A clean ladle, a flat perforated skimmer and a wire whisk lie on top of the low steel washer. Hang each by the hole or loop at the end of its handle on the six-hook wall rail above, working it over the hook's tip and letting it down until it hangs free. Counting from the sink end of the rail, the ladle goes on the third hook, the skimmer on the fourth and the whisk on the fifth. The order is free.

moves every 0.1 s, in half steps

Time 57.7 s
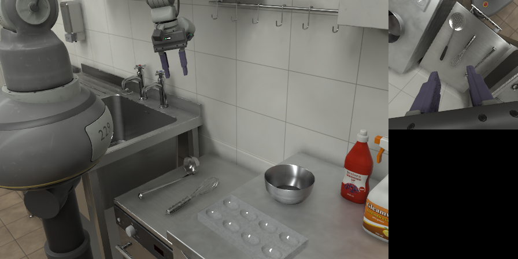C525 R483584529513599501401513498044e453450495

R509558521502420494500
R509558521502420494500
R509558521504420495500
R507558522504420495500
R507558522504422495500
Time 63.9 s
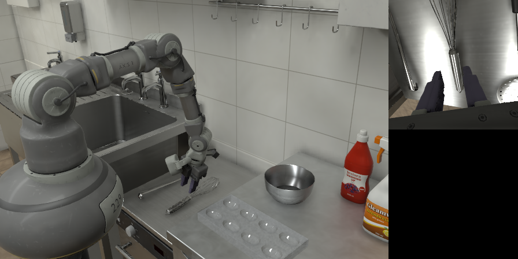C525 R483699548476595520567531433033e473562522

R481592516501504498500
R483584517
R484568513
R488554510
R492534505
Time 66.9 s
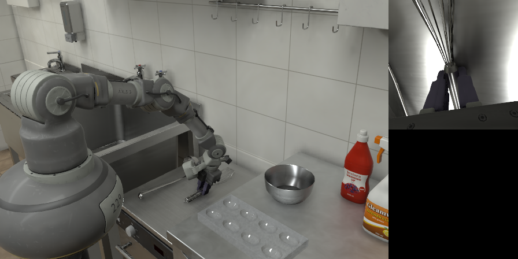C525 R497716569477595521567531432019e465596524

R501450498
R501414496500502500500
R503386493498506499500e507372522
R508364486493522497500
R512352481489540496500
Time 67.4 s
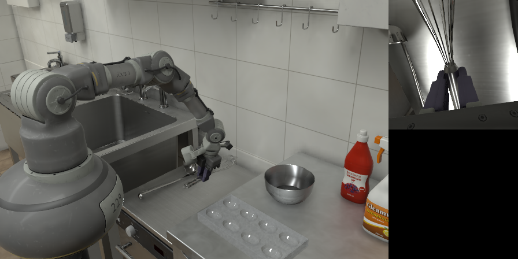C525 R498696568479596521562529427019e466577528

R513360477482556495500
R514374473480566497500
R514388473477572498500
R515396472477576498500
R515400472478576500500
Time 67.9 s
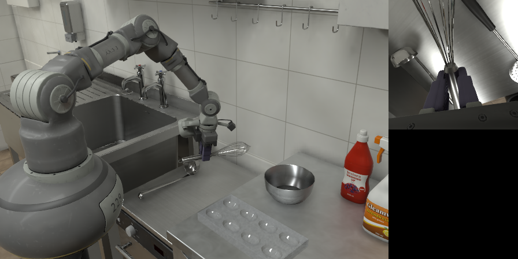C525 R501672562490598515522517404019e457552532

R516402470478576502500
R517402468478576507500
R517402468478576507500
R515404465479576509500
R515404465481576512500
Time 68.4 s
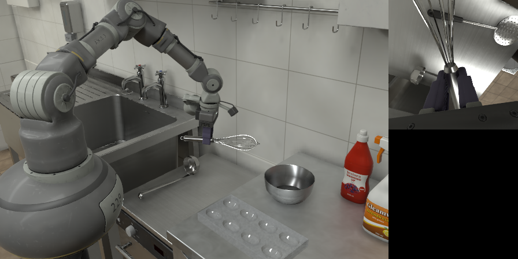C525 R504653556491599505469502405019e447541534

R516406463482576514500
R518406464484576515500
R515406465485574518500
R515406465487574518500
R518406464490574520500
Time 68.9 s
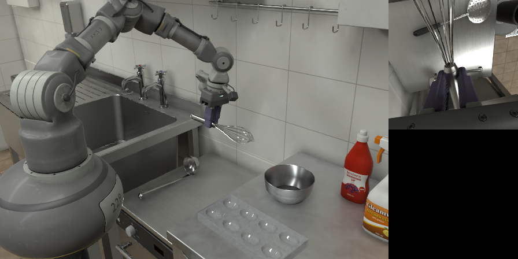C525 R507634549481598502426487434019e446535532

R520408465492576521500
R520408465494576521500
R519408467496574522500
R521406467500574523500
R522406470502574522500
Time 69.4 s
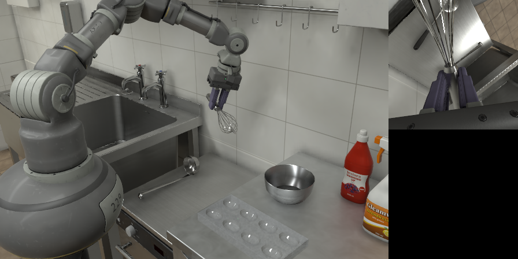C525 R511615542470595512406473481019e451527525

R526408471504576523500
R528408472505576521500
R530408473507574520500
R532408472510574519500
R536406473513574518500
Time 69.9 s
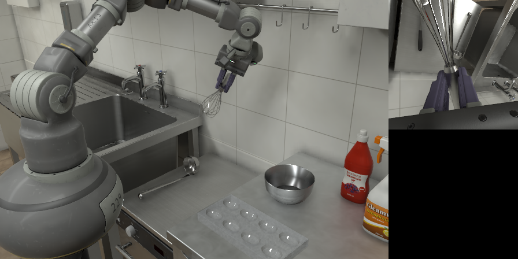C525 R517596536469589534413459528019e455519517

R537408476515576516500
R541408477516576515500
R545408478518574513500
R549406482519574512500
R555404485520574510500e482462468
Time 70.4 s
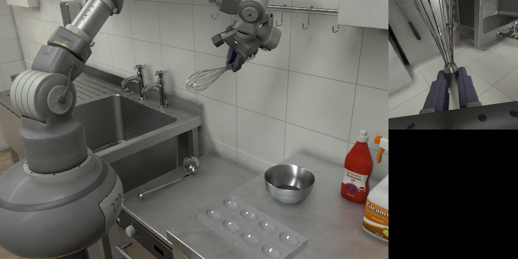C525 R526578532485581557443446562019e454509508

R568396489521572508500e483468472
R581388496519568505500e490476475
R590392511515552501500e510494480
R591408524511534500500e530512488
R577434534
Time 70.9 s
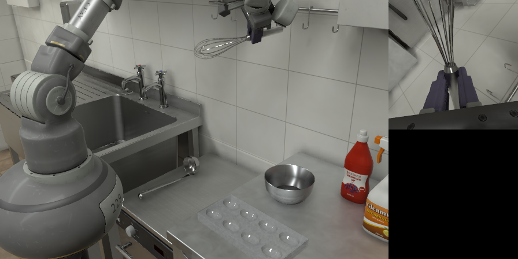C525 R543557533507574567471437572019e454506503

R559458535504508500500
R535480526
hold
hold
hold
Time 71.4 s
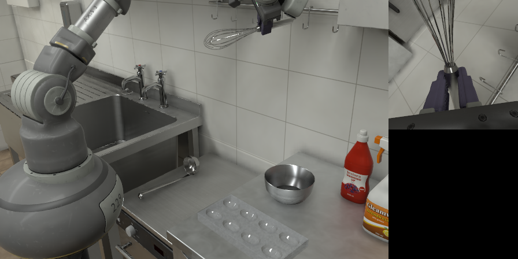C525 R549553537508573568473436572019e460509503

hold
R512502509
R523504517
R533506525
R536508529
R534510528
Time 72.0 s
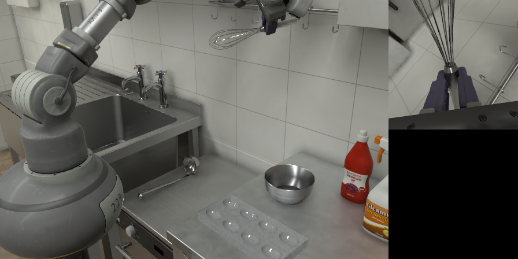C525 R553554541508573567473437572019e464513503

R531512525
R523518517501502498500
R515522510
R507524505501502496500
R503524503504500495500
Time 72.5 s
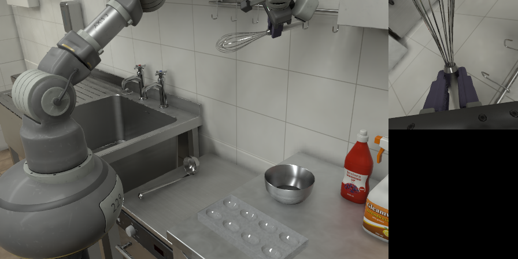C525 R558558544509573568472436572019e468518503

R503524503507500492500
R504524501511498487500
R506526502516496480500
R508530501521492474500
R511532500523490468500
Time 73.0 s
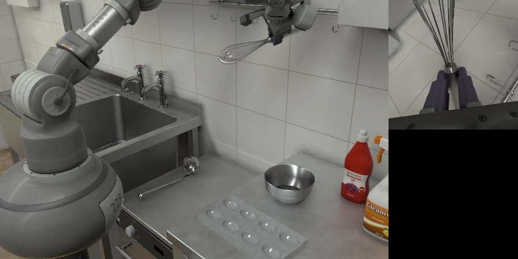C525 R559563545514566574464434566019e467517504

R513534499524488464500
R516532497523488462500
R518532498521488461500
R522530500521486461500
R523528500521486461500
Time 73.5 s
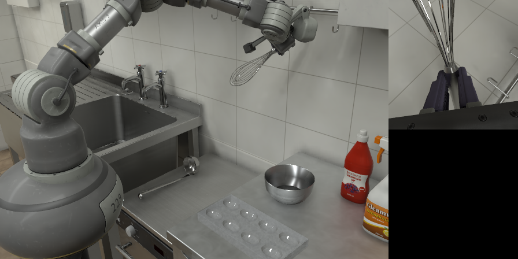C525 R563570545522548585442437551019e469518503

R525528503519486460500e534538496
R525526503519488460500e535542498
R526526505519488460500
R529522507518490458500
R531520508518490458500
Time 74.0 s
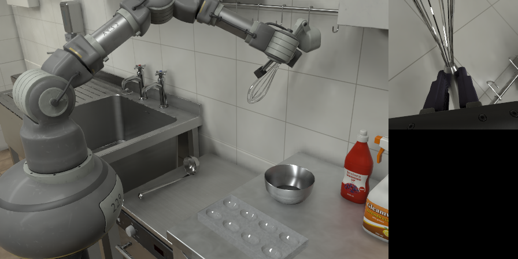C525 R568576546525529592422450537019e476526502

R532520510518492458500
R532516510518492458500
R534516511518494458500
R536512513516494457500
R537512514516496457500
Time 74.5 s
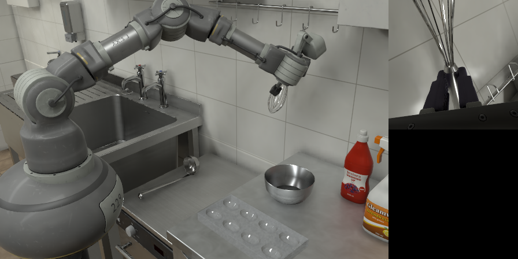C525 R575579548525510596408472527019e484538499

R539508515516496457500
R539506515516498459500
R536504513514498463500
R527502513511500470500
R517500506507500481500
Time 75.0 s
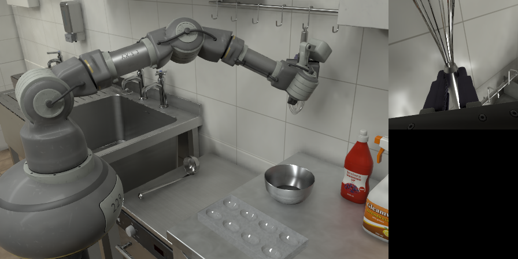C525 R583581552524494597403497523019e491552495

R507500503
hold
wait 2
R500500500500500500525
hold
hold
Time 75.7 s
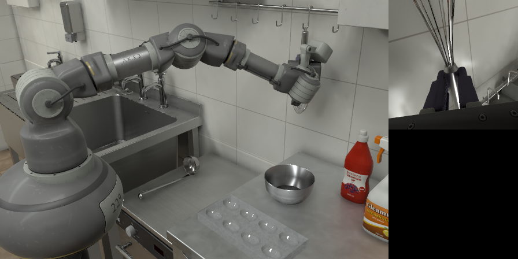C525 R584581552523491597403500523019e492554494

hold
hold
hold
hold
hold
R490502481
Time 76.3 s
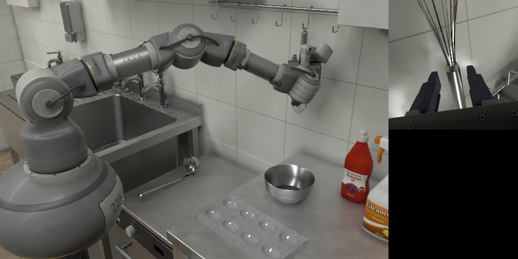C525 R584581552523491597403500524044e492554494

R476506461
R444514445e477452521
R412522445496500500500e462436537
R378536467488504504500e441420561
R356548490476506506500e420412575
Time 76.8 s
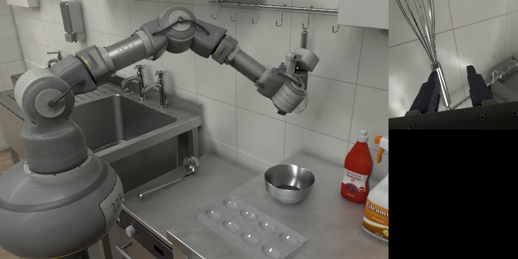C525 R569586543526495597403500526044e486544499

R347560515464510510500e401410586
R346572527452512514500e385416589
R350584535446514518500e375426587
R354594536443514521500e371440581
R359604534443514521500e374454574
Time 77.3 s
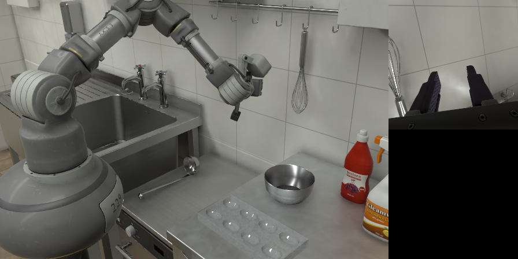C525 R540601548534529590406500535044e464528516

R365614530442516523500e378470569
R374626521442516523500e388488564
R382636513443516526500e398506560
R397648501444516528500e419526555
R410656489444516528500e438542549
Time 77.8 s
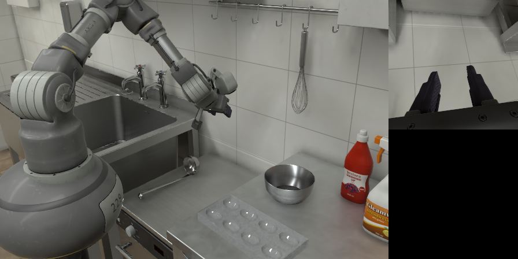C525 R516628552534566567411499546044e443526529

R428662475446518529500e464556544
R443666463446518529500e488568538
R458668454447518531500e515576529
R471668446449518532500e535584520
R484666440451516533500e557594509
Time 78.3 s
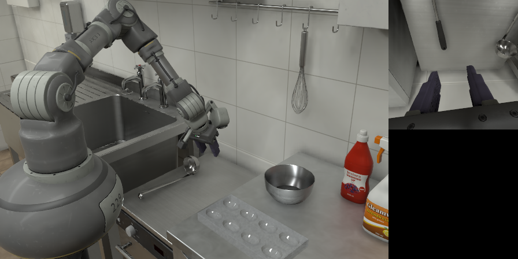C525 R506662544523591535417499556044e441540537

R494662438456516530500e566604501
R502650445465512523500e563606496
R504634455477508517500e553608495
R503608469486504510500e536590495
R503582480e518572498
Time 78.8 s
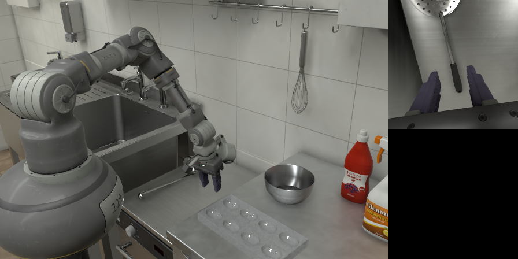C525 R506691535511598514421500562044e452561536

R501548492e509546499
R500524496
hold
R500500500
hold
hold
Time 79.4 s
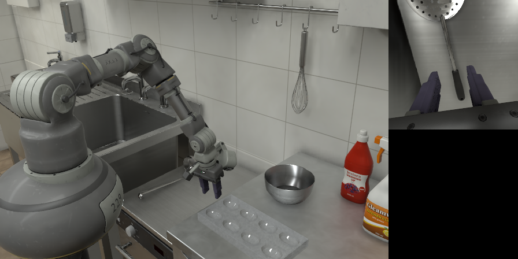C525 R506695534511599513422500562044e454567536

R499516497500500500493
R498538493
R496564488500498500500
R497580486500496500500
R497584490e511578489
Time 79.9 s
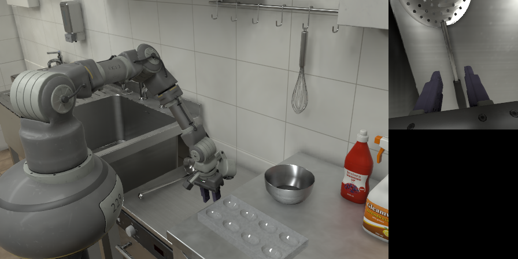C525 R506705532510599513421500561037e456574535

R500578494e507572488
R500562500e506564489
R501548503
R501530503
hold
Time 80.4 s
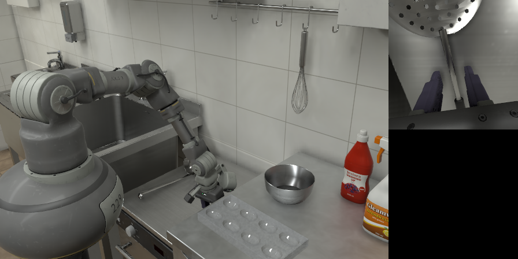C525 R506717532510599513420500561037e457586533

hold
hold
hold
R500500500500498500463
hold
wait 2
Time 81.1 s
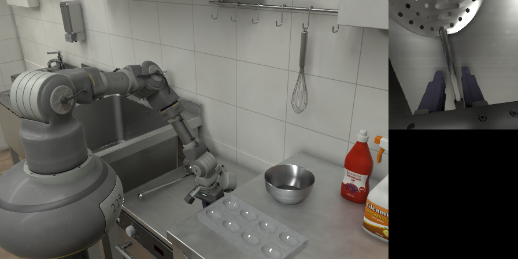C525 R506717532510599514420500560018e457586533

hold
hold
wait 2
R500476500
R503448499
R504410500e489424517
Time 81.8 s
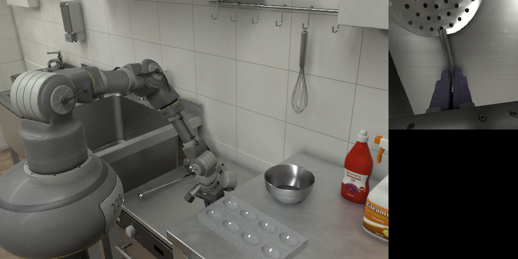C525 R506714532510599514420500560008e457584533

R506380500e485394518
R511354500501498498500e482378514
R517338500e483366506
R522332498503494497500e479364499
R525330497503494497500
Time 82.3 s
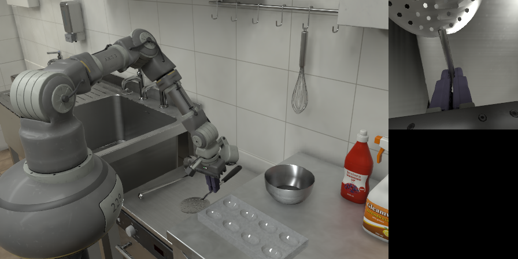C525 R509686532512598514419501559008e454560536

R527328495504492495500
R531328492502492494500e473372475
R533330491502490494500e470382472
R534330489504490495500e467390468
R534330485504492495500
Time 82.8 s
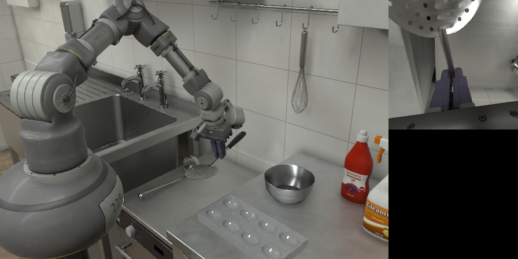C525 R515652531514597518416503554008e448535531

R535330481504492495500
R534330479504492495500
R535330477504492495500
R533330474504492495500
R532330472504492495500
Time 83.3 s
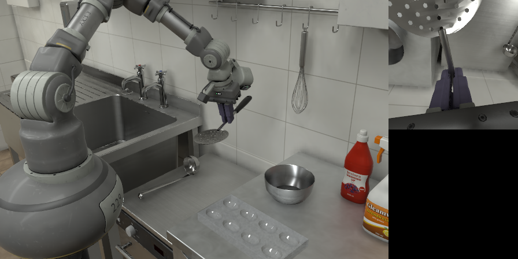C525 R522619527516596521413504549008e442515521

R533332470504492495500e472434449
R533332470504490495500
R533332470504490495500
R536330473504492495500
R541332477504492495500
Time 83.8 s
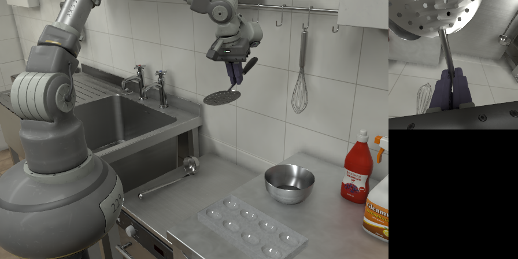C525 R528585521518595525410506543008e437503511

R549338484504494495500
R559356503
R567380521
R564418533501498498500
R554450538
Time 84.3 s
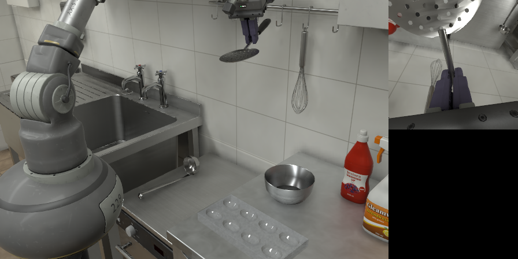C525 R540557522519595527409507541008e444502506

R535476526
hold
hold
hold
hold
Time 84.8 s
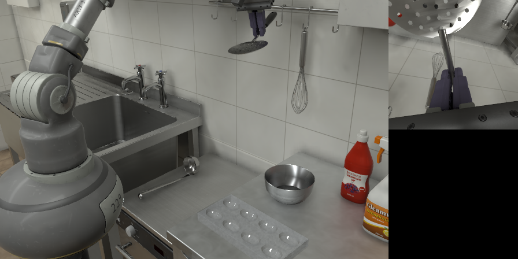C525 R544555526519594527409507541008e448504506

R507504509
R517510517
R520516520
R519522518
R511524511
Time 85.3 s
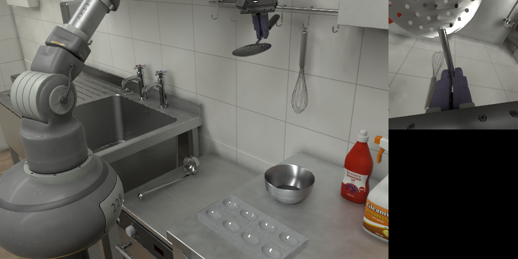C525 R547558529519594527409507540008e451507507

R504524506
R503524503
R501524503503500497500
R501524503507502494500
R500526504510502491500
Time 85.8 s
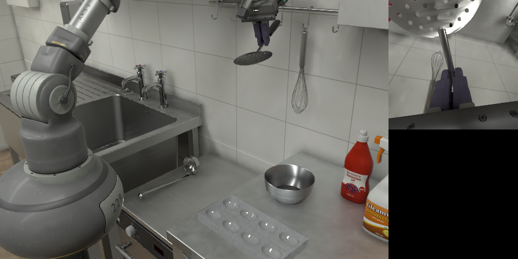C525 R548562530521594528409508541008e451508508

R499534508516506485500
R497544514520508480500
R495550518526512476500
R494550521528512476500
R497550525528514476500
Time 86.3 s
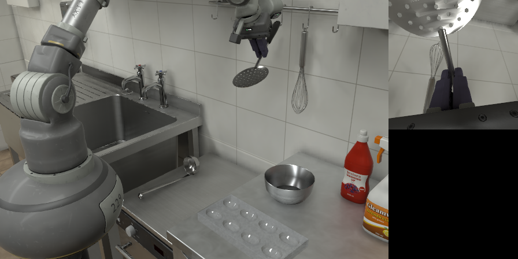C525 R548572533536583542413513548008e445504508

R498550527530514477500
R499550530530514477500
R501548530532514478500
R503546531531514480500e506508507
R506544534531514480500
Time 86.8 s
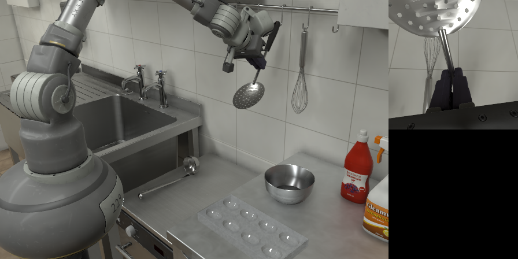C525 R548582539552566554421514559008e443502507

R509544538531514480500
R510542542533512480500
R514538542533512480500
R515534544535510481500
R519532546535510481500
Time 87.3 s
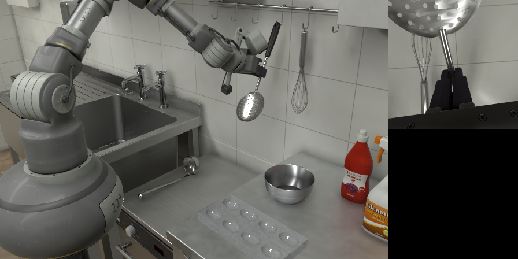C525 R551591548565544562428509568008e446511515

R520528548535510481500
R522526549535508481500
R522524549533508480500e518578548
R525520546533506480500e522582543
R530518544532504478500
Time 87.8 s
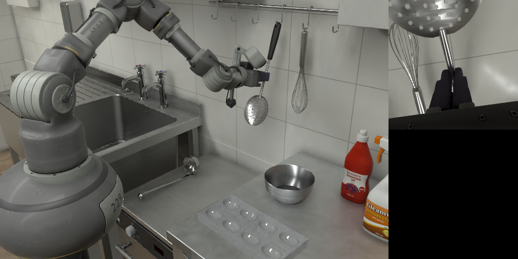C525 R555596558572519566432501573008e450526525

R536516541529502475500
R540514541528500472500
R543510540526500471500
R543508538525500473500
R538506534522500476500
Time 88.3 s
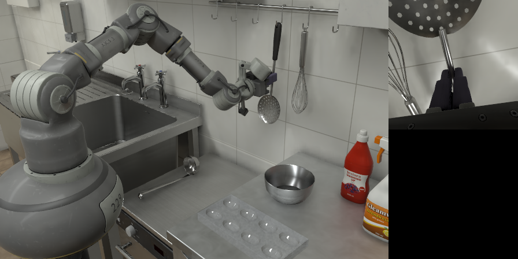C525 R564599567574493567433500574008e458544529

R532502527519500479500
R519500518
R510498508507500494500
hold
hold
hold
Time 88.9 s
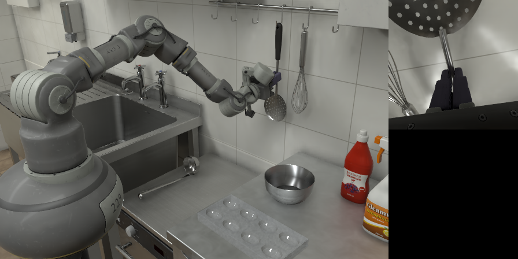C525 R567599570573483566433500574008e462552529

hold
hold
hold
R500496500
hold
hold
R500498500500500500536
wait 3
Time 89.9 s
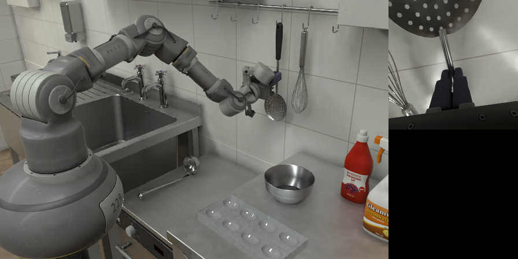C525 R568599570573483566433500574016e462552529

R498498499
hold
hold
hold
hold
hold
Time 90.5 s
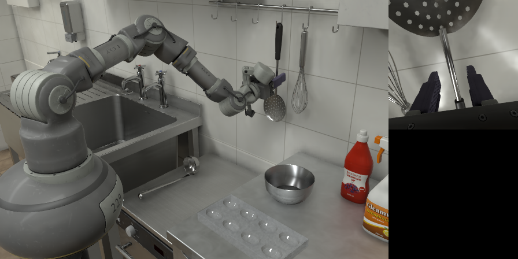C525 R567599570573483566433500574044e462552529

R481502488
R457506477e475490514
R419510476500498500500
R388512485497492503500
R367516505488474508500
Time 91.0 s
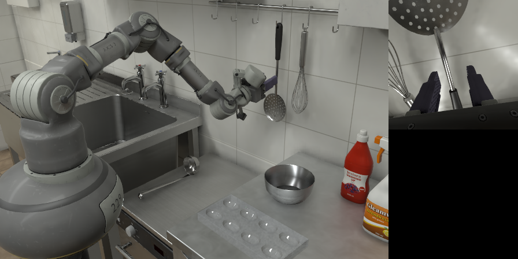C525 R557601567572484567432500573044e456549532

R358518525482456514500e447456516
R366518537473440520500e460462509
R379518542469432520500e473470505
R390518542465428519500e483476500
R395518539464426516500e489486500
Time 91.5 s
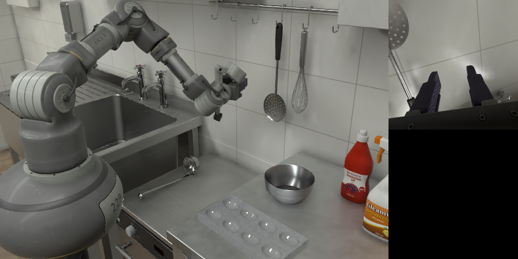C525 R532604573543504590410501544044e448541534

R397520540461426513500e490496503
R400520539460426509500e487500506
R400522539458428503500e486508510
R400522537460428500500e484516513
R401524535458428497500e481520516
